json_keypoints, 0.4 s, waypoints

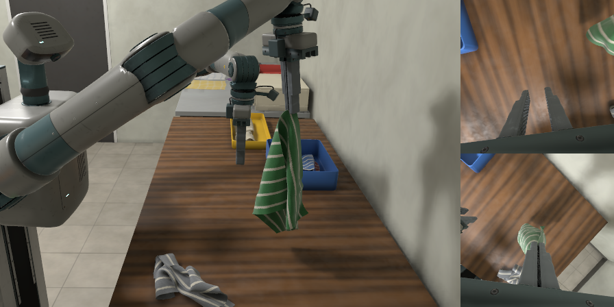R 680 -64 406, 13 1 -99, 60 -80 7, 2. L 565 143 192, 0 0 -100, -2 -100 0, 30. Base. Camera 567 -1032 676, -3 93 -37, 100 4 2
{"right": {"points": [664.3, -65.0, 525.1, 673.5, -55.6, 405.3, 686.6, -72.9, 406.9]}, "left": {"points": [565.7, 142.8, 311.8, 564.7, 117.8, 191.8, 565.5, 167.8, 191.8]}, "base": [0.0, 0.0, 0.000]}

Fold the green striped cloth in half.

{"right": {"points": [663.4, -62.9, 531.0, 674.1, -54.2, 411.3, 685.9, -70.3, 412.9]}, "left": {"points": [565.8, 142.1, 311.8, 564.8, 117.1, 191.8, 565.6, 167.2, 191.8]}, "base": [-0.1, 0.0, 0.000]}
